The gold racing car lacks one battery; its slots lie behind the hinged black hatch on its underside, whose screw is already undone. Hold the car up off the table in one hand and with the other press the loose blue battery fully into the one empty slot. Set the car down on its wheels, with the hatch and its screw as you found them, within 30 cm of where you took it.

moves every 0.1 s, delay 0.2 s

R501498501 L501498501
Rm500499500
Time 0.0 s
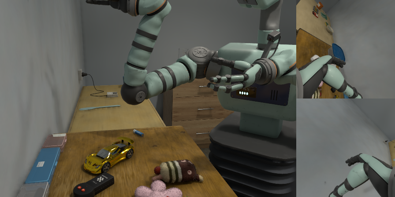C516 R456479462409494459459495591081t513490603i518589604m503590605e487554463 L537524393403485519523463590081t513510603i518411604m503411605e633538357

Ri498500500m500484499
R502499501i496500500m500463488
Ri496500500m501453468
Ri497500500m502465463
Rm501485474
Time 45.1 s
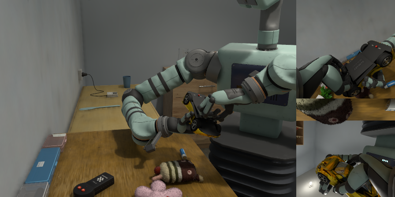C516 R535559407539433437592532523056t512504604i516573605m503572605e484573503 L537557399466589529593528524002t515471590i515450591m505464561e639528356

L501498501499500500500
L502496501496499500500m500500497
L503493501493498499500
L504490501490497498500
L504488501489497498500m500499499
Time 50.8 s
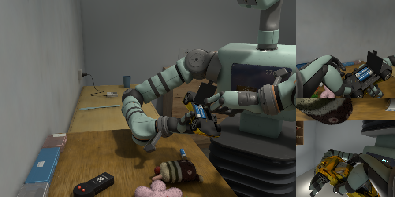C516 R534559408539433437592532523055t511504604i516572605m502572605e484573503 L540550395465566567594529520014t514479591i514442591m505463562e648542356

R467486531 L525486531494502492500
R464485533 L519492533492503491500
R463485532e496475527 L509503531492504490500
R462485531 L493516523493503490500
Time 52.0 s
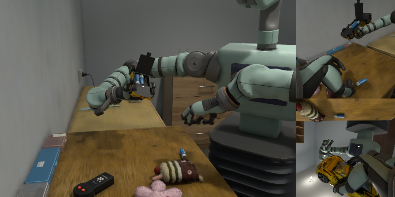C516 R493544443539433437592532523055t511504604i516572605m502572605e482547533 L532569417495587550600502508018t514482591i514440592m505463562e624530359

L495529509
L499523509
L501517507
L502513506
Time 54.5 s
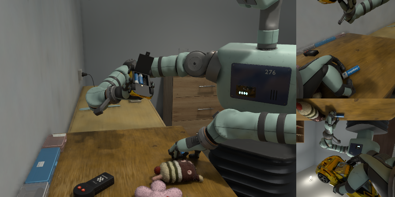C516 R493544443539433437592532523055t511504604i516572605m502572605e482547533 L526599425498588547600500504018t514482591i514440592m505463562e612548365

hold
hold
Li499500500
Li499500499
hold
hold
Lt500495500i500505500
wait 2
Li500505501
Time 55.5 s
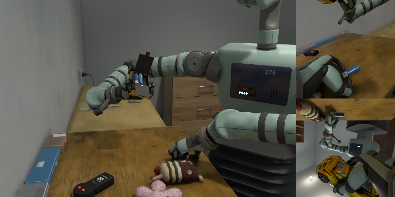C516 R493544443539433437592532523055t511504604i516572605m502572605e482547533 L526599425498588547600500504017t514481591i514441591m505463562e612548365

Lt500498500
Lt500498500i500505500
Lt500497500i501506500
Lt500497500i501506500
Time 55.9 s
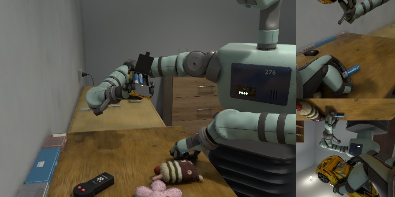C516 R493544443539433437592532523055t511504604i516572605m502572605e482547533 L526599425498588547600500504009t514476591i515447592m506463562e612548365

Lt500499500i500503500
Lt501496497i501505496m500500499
Lt501490495i502510493m500500497
Lt502486492i503513490
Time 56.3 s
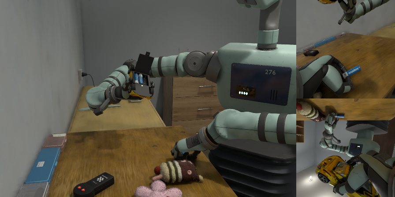C516 R493544443539433437592532523055t511504604i516572605m502572605e482547533 L526599425498588547600500504005t514475591i515451593m506463562e612548365

L502496500i503512492m500500497
L502491500t501489495i502510495m500500497
L501487500t501494498i501506498
L501485501m500500497
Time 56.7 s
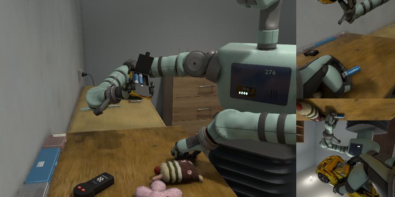C516 R493544443539433437592532523055t511504604i516572605m502572605e482547533 L526598425498588547600500504003t515473589i516452590m506463559e612548365

L504478499
L508466496498499500500m500500498
R503498500 L514458493496498501500m500500498
L521459489494496501500i502508496m500500498
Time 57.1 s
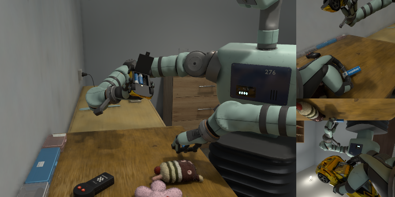C516 R493544443539433437592532523055t511504604i516572605m502572605e482547533 L527592425498588547600500504003t515473590i515452592m506463556e612543364

L525461487493495501500t501491497i502509495m500499498
L525462486493495501500t501490496i502511494
R504498496499499499500 L524461485493495500500t501488495i501512493
R509497488496497498500 L521460486492495500500t501487494i502513492
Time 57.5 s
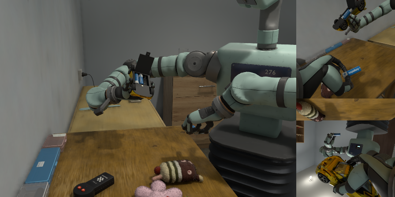C516 R493544443539433437592532523055t511504604i516572605m502572605e482547533 L534575420494592539600503510004t515473590i516452592m506463553e620529360

R514496478492495496500 L517459486491495501500t502485493i502514491
R519495470489493494500 L512457486491494501500
R523495465488492493500 L506456486492493501500
R524495464488492493500 L499455487492494501500t503488494i502512493
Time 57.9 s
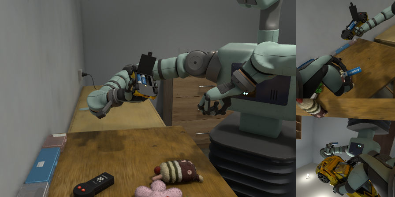C516 R496543438539427444592530525055t511504604i516572605m502572605e481554527 L543558413490596527598506517003t514473590i516453592m506462553e630514359

R524495464488493493500e505527447 L494455488491494501500t502492496i501508495
R524494464488493493500e509522445 L490456490490493501500t502494498i501506497
R525494465488492493500e514519443 L483460492490493501500
R525494465488492493500 L475466495490493502500
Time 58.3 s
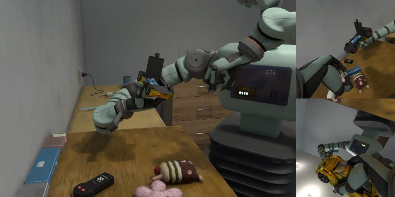C516 R506541423536414464591525531055t511504604i516572605m502572605e482569505 L542538406486598513596510526004t515473590i515452592m506462553e632500364

R522495468490493494500 L470476498490493502500t501493497i501507496
R517495475492495495500 L468488501491494502500t501491496i502509495
R511496485495497497500 L474500503494495502500t501489495i502510494
L486510503497497501500t502488494i502511493
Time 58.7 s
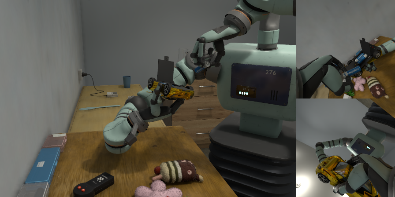C516 R515539408530406484590523538055t511504604i516572605m502572605e489575480 L531524403484599497593516534004t515474590i515452592m506462553e624489372

L495514502498499501500t502489495
R502498501 L500513501t501494498i501506497
L502508500
hold
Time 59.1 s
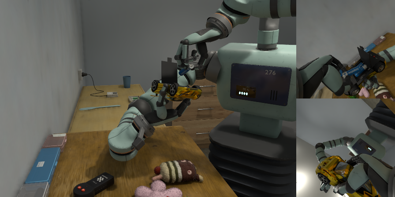C516 R517539404528405490589522540055t511504604i516572605m502572605e492576474 L523527404483598490591519537004t515473590i515453591m506462553e616488377

Lt501493497i501507496
hold
hold
hold
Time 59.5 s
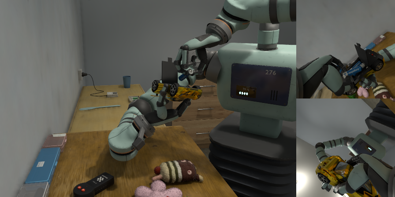C516 R518539404528405489589522540055t511504604i516572605m502572605e492576474 L523530404483598490591520537004t515474590i516452592m506462553e615489376

L501503501500499501500
L500507500501498501500
L499510500501498501500
L498511500501498501500
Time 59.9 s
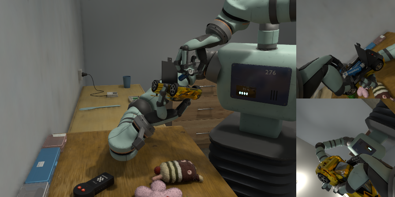C516 R517539404528405489589522540055t511504604i516572605m502572605e492576474 L523530404482598490590520538004t515474590i516452592m506462553e615489376

L499509501501499501500
L500505502501499501500
L500503502501499501500
L500502503501500501500
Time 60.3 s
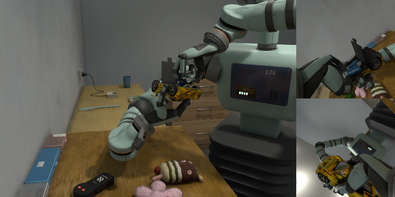C516 R517539404528405489589522540055t511504604i516572605m502572605e492576474 L522535404481598491589521540004t515474590i516452592m506462553e613491375

hold
hold
hold
L500499502
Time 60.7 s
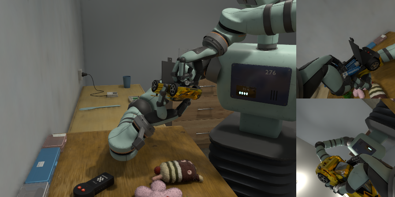C516 R517539404528405489589522540055t511504604i516572605m502572605e492576474 L521537405480598493589521541004t515474590i516452592m506462553e612492375

L500500502
hold
L501499501
L501499501
hold
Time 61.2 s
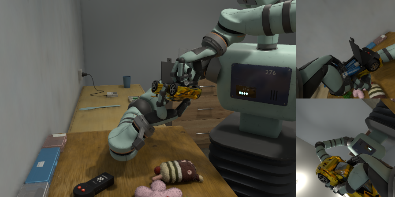C516 R517539404528405489589522540055t511504604i516572605m502572605e492576474 L521537405480598493589521541004t515474590i516452592m506462553e612493375

Lt501495498i501505497
Rm500478494 Lt500498499i500502499
Lt500501500i500499500
Lt500501500i500499500
Lt500502500i500499500
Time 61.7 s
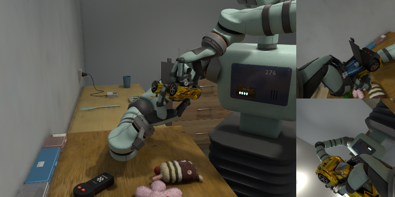C516 R517539404528405490589522540055t511504604i516572605m502572605e492576474 L521537405480598493589521541005t515474590i516452592m506462553e612493375

Lt500503500i500498499
Lt500506500i499493499m500500501
Lt500506501m500501504
Lt499505501m500500505
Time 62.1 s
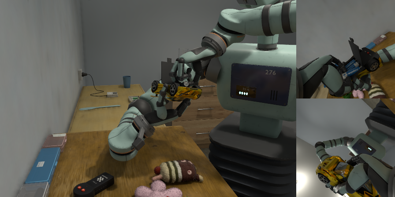C516 R517539404528405489589522540055t511504604i516572605m501572605e492576474 L521537405480598493589521541009t515477590i516449592m506462553e612493375

Lm500500505
L502498501m500500505
L503492501
L505486500500501500500m500501503
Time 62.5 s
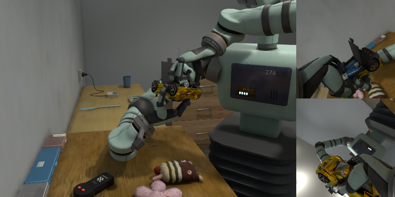C516 R517539404528405489589522540055t511504604i516572605m501572605e492576474 L521537405480598493589521541016t514482590i515443591m506462558e612493375

L507485495500502499500t500497500
L509488491500503499500t500496500
L507493493500502499500
hold
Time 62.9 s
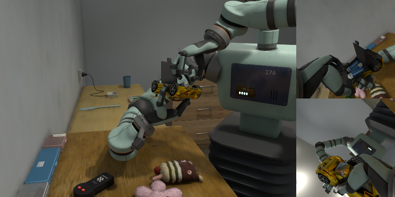C516 R517539404528405489589522540055t511504604i516572605m501572605e492576474 L522533404481598493590520539015t514481591i515443591m506463562e614491375

hold
hold
hold
hold
